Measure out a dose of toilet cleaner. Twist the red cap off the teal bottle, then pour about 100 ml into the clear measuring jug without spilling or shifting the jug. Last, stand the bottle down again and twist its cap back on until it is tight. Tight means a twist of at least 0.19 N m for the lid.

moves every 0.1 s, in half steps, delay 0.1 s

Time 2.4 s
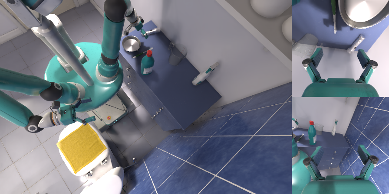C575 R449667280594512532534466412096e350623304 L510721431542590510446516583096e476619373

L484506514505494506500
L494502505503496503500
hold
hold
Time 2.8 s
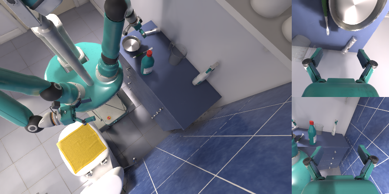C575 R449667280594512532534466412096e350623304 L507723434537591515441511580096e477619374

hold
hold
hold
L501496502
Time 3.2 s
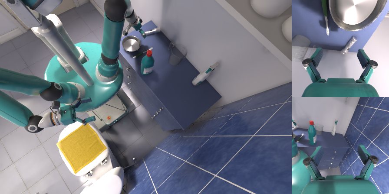C575 R449667280594512532534466412096e350623304 L507723434537591515441510580096e476619374

hold
L500496500
hold
hold
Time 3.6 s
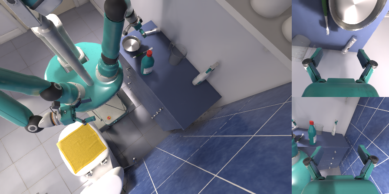C575 R449667280594512532534466412096e350623304 L507722434537591515441510580096e476619374

hold
L498498501501502502500
L495500502502504504500
L489500505505508506500
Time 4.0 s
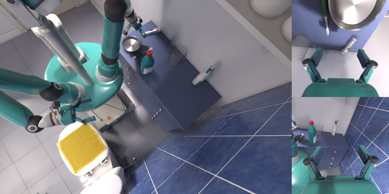C575 R449667280594512532534466412096e350623304 L506722434537592515442510581096e476619374

L484500507509510511500
L479500512513514514500
L473500514514518518500
L467500519518522521500
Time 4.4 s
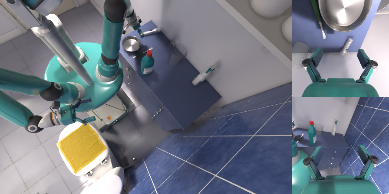C575 R449667280594512532534466412096e350623304 L503723436530593519449499586096e476619373

L465496524521526523500
L462494528525530526500
L462488532526534530500
L462484537527536532500
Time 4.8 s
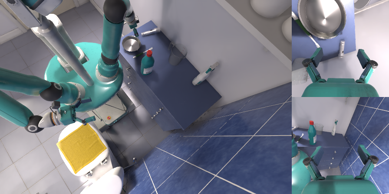C575 R449667280594512532534466412096e350623304 L495722441518594530471476593096e476619372

L467478543530540533500
L470472546533544536500
L474466549536550537500
L483460549537554538500
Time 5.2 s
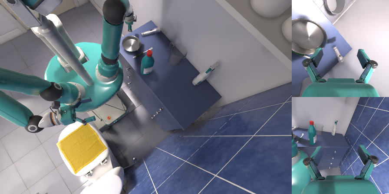C575 R449667280594512532534466412096e350623304 L488717450507588547510453587096e475619370

L491452550538556540500
L503446547540558541500
L514444542540562541500
L526444534540566541500
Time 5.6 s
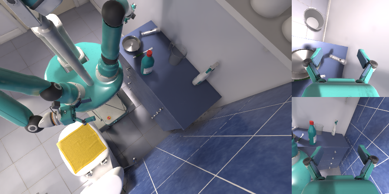C575 R449667280594512532534466412096e350623304 L487707461507573568559442556096e475619367

L539444524540568541500
L550446513538570542500
L559450500538574542500
L568458485537576543500
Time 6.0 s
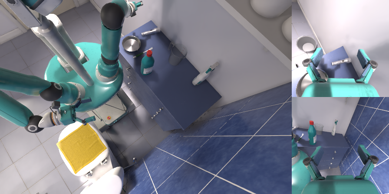C575 R449667280594512532534466412096e350623304 L495697465522558578589455509096e474619363

L571468468534576542500
L572476455533578540500
L568488441530580539500
L567506433527584536500
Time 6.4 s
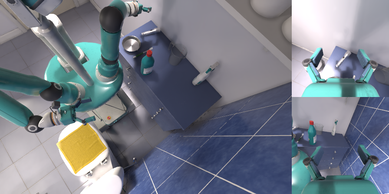C575 R449667280594512532534466412096e350623304 L510690459549549572585490449096e473619360

L568526431522588534500
L559540426514590531500
L544546417510590528500
L525546408507588525500
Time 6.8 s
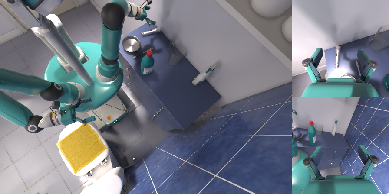C575 R449667280594512532534466412096e350623304 L525696442574558535527521406096e474619363

L505546404503586521500
L495546415494580516500
L492546433486574508500
L487542447482568504500
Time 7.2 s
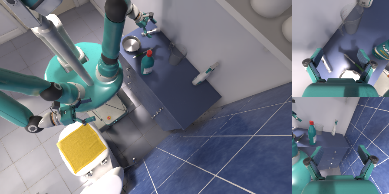C575 R449667280594512532534467412096e350623304 L527706422573568488465521409096e477619373

L481538452478562501500
L473530455478556499500
L470524461477550497500
L467518466477546497500
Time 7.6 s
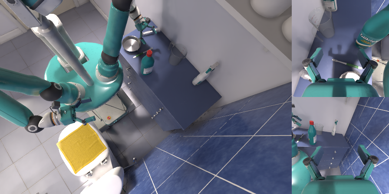C575 R449667280594512532534466412096e350623304 L522714412558563448428509431096e482623392

L467514471479540496500
L467510475479536496500
L467506480479532496500
L471504484481526496500
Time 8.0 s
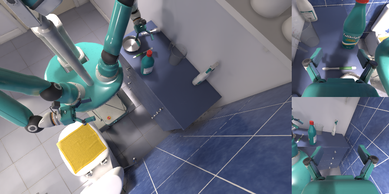C575 R449667280594512532534466412096e350623304 L516717406543552426413503452096e486630405

L475502489485520496500
L479500492488518497500
L484498494490514498500
L489498496493508499500
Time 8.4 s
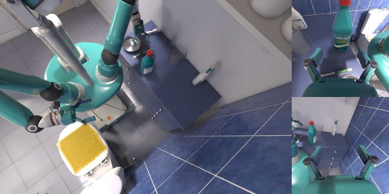C575 R449667280594512532534466412096e350623304 L510718403529540413405501468096e488635412

L495498498496504500500
L497498499
hold
hold
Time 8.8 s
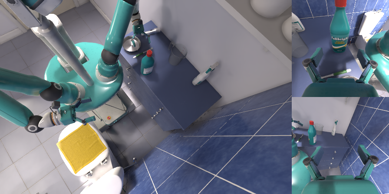C575 R449667280594512532534466412096e350623304 L509718403527537411404500471096e489636414

L504502489
L508506474
L514512452
L519518435
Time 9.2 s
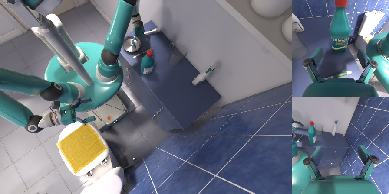C575 R449667280594512532534466412096e350623304 L510718401527537411404500471096e489636413

L523522424
L523524420
L522524422
L520524427
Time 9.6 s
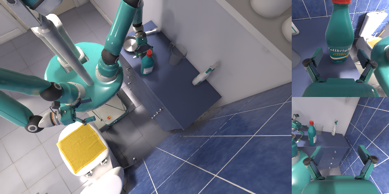C575 R449667280594512532534466412096e350623304 L515724383527537411404500471096e492635410

L517524440
L515522454
L509516472
L504510485
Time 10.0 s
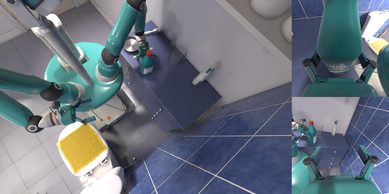C575 R449667280594512532534466412096e350623304 L519729371527537411404500471096e497637408

L501504493
hold
hold
L501498502500500500460
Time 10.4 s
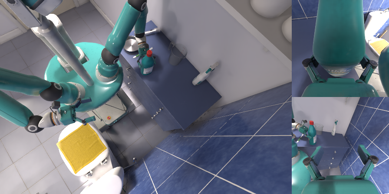C575 R449667280594512532534466412096e350623304 L519731369527537411404500471096e498638409

L500498500500500500460
L500498500500500500460
L500498500500500500460
L500498500500500500490
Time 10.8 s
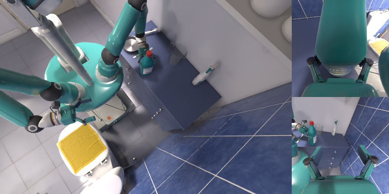C575 R449667280594512532534466412096e350623304 L520731369527537411404500471084e498638408

L500498500500500500490
L500498500500500500490
L500498500500500500490
L500498500500500500490
